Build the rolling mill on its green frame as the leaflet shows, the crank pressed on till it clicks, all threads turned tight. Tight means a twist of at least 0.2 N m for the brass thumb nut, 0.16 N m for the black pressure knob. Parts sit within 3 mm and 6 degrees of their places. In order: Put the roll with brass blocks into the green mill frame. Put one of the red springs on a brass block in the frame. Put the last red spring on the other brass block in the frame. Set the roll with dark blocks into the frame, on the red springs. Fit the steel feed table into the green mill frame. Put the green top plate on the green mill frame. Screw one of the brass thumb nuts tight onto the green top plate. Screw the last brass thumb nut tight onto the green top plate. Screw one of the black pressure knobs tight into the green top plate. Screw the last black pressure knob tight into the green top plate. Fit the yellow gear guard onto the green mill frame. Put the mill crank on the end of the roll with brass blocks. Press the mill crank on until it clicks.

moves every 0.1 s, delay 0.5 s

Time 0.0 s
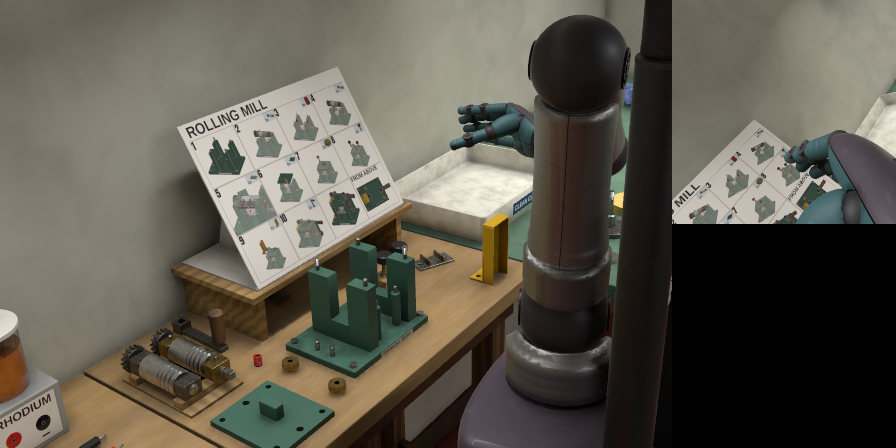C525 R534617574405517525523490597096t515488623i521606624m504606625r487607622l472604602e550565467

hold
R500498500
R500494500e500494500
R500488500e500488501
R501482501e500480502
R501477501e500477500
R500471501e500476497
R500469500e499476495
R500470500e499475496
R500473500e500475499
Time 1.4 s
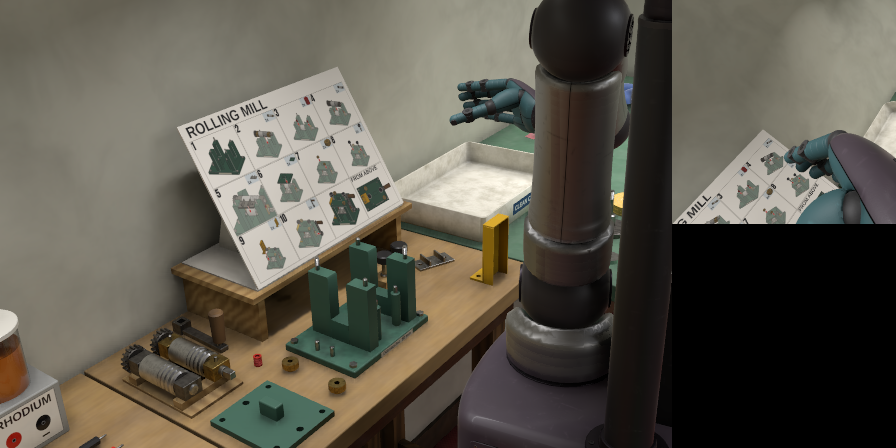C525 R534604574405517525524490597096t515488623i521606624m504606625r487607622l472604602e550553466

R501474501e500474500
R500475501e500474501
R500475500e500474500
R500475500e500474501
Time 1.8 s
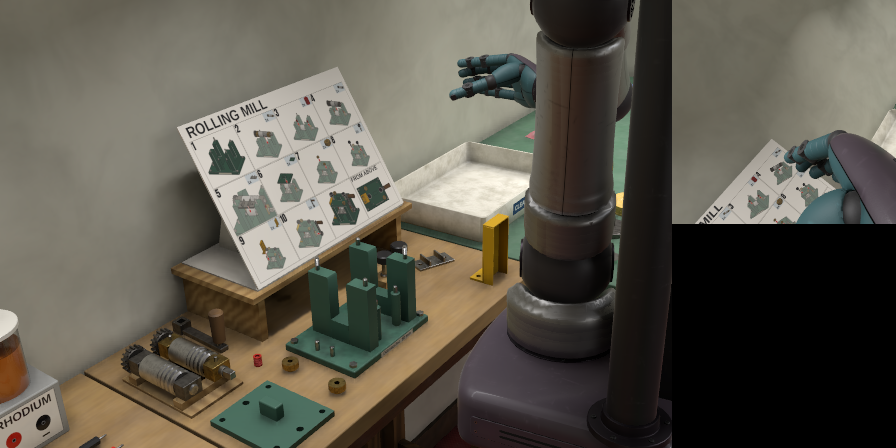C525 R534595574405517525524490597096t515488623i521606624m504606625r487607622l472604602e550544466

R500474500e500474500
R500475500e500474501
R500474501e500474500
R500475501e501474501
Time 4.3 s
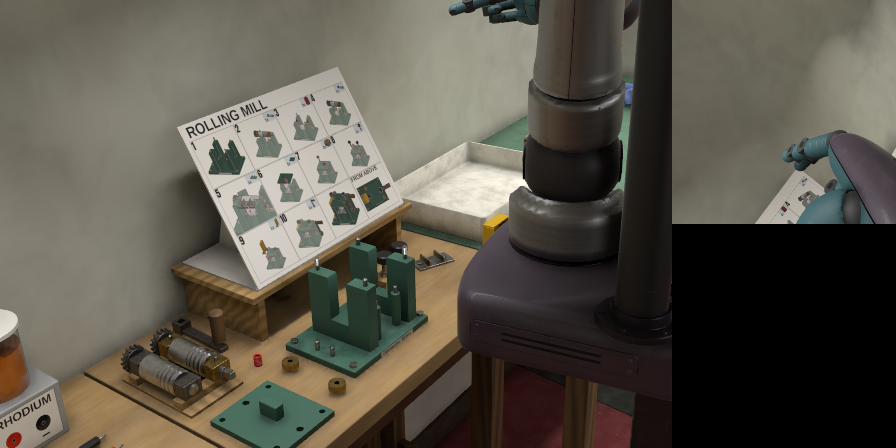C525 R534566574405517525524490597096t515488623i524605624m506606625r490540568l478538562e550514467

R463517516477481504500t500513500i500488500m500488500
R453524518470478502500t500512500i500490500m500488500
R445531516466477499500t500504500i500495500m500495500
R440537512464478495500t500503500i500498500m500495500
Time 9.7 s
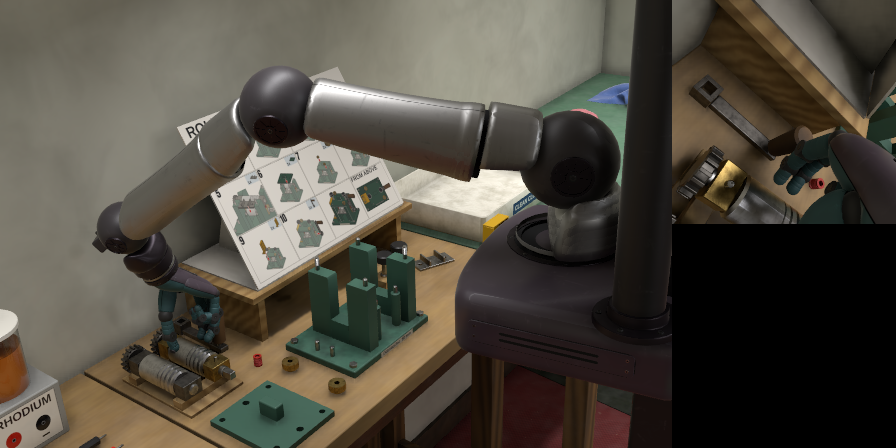C525 R421691544498597478565518574046t515516624i524578625m506577626r490540566l479539560e470584501

hold
Rt500498501
Rt500504501i500496501m500494500
Rt500505500i500496500
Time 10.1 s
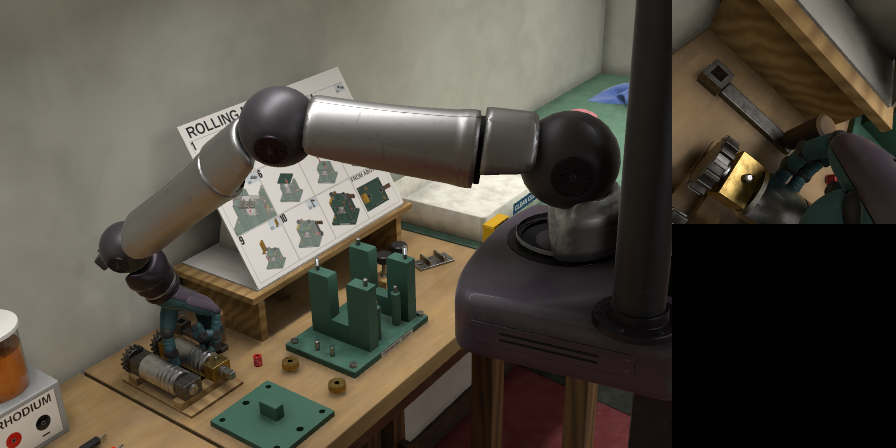C525 R420697544498597478566518573045t515517624i524578625m506577626r490540566l479539560e469588502

Rt500505500i500495500m500494500
Rt500505500i500495500m500499500
Rt500499500i500496500
Rt500499500i500495500
Rt501514497i499494499m500491497r500500499l500500499
Rt502529492i499487497m500485495r500500497l500500497
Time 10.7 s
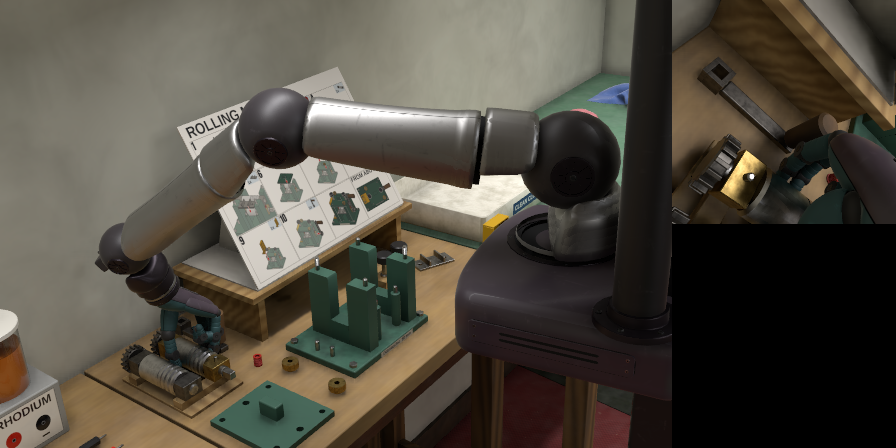C525 R420697544498597478566518573038t515520625i524574625m506573626r490540566l479539560e469588502

Rt504539485i498482494m499480492l501500497
Ri498482494r500500497
Ri498481494m499480492r500500497l501501497
hold
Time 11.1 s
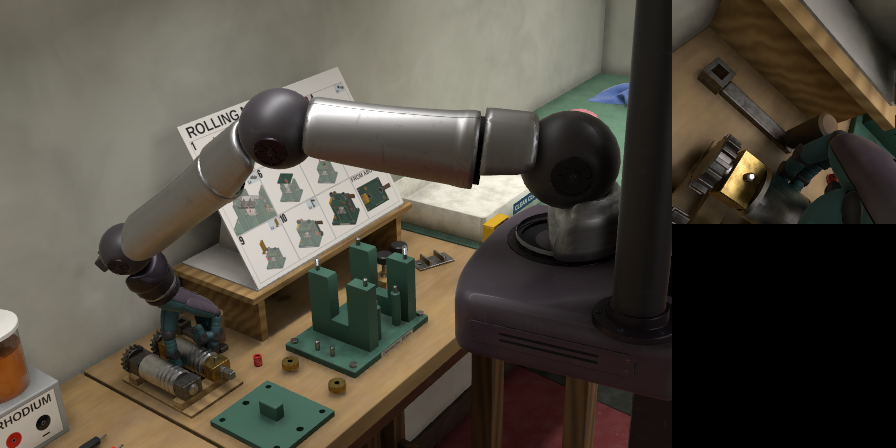C525 R420697544498597478566518573035t515521625i524570626m506572626r490540566l479539560e469588502

Rr500500497
Ri497481494r500500497l500500498
hold
Rr500501497l500500498
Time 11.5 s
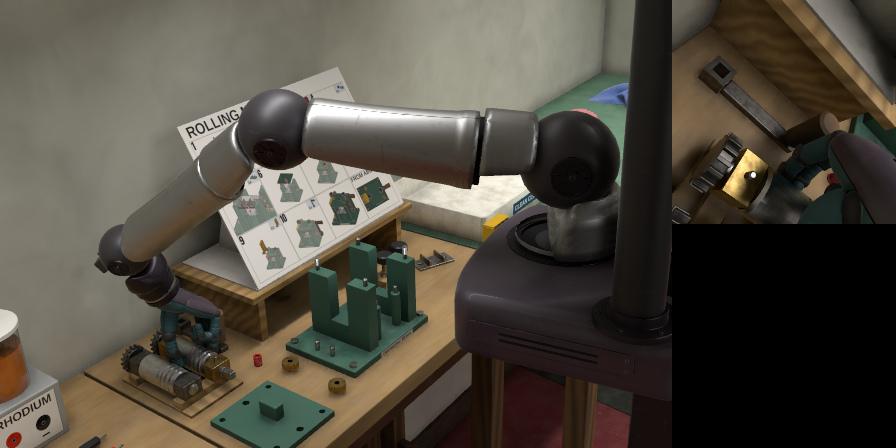C525 R420697543498597478566518573031t515524624i524570625m506571625r490540562l479540556e469588501

R502497501
R502496501
Rr500501499l500501499
hold
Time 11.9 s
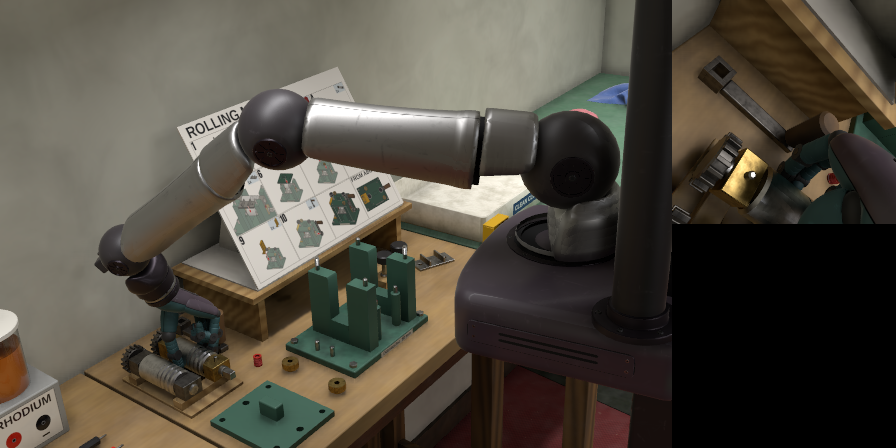C525 R420697543498597478566518573031t515524624i524570625m507571625r490540559l479540553e469588501

hold
R502491502r499501499l500501499
R502486502
R502482502
R501480501
R501481501
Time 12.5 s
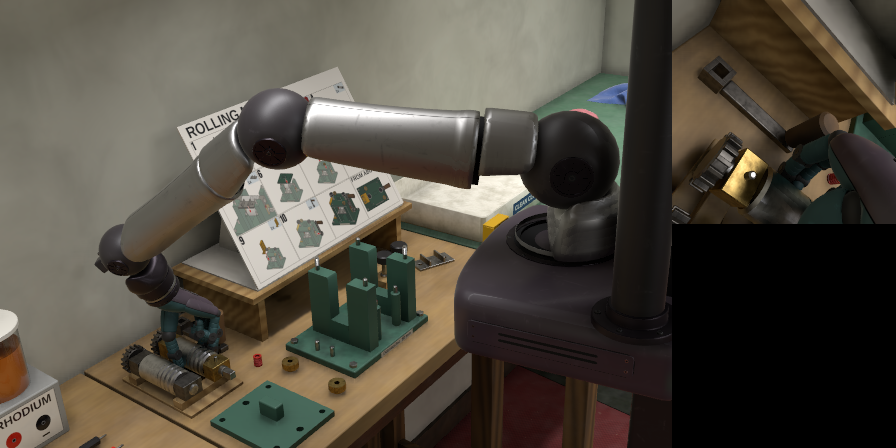C525 R420697543498597478566518573031t515524624i523570625m507571625r490542557l478541551e469588501

hold
hold
hold
R502495501
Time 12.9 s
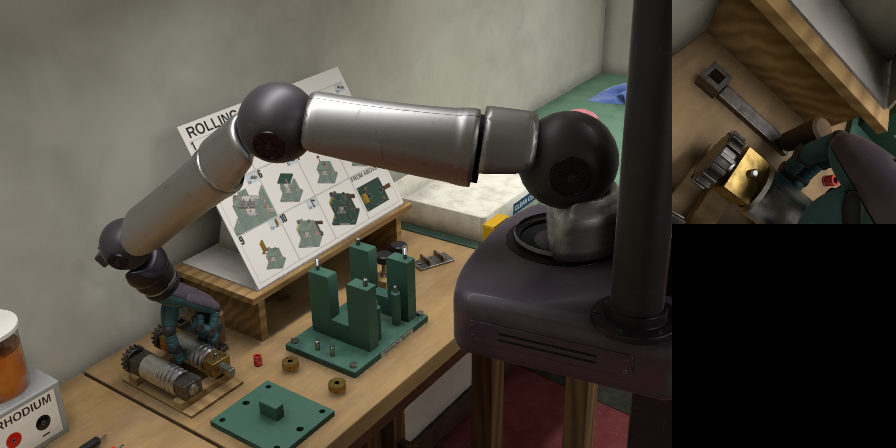C525 R421694544498597478566518573031t516525624i523570625m507572626r490542556l478542551e470585501

hold
Rt502536486m499479492r500501500
R502495500
R502496500
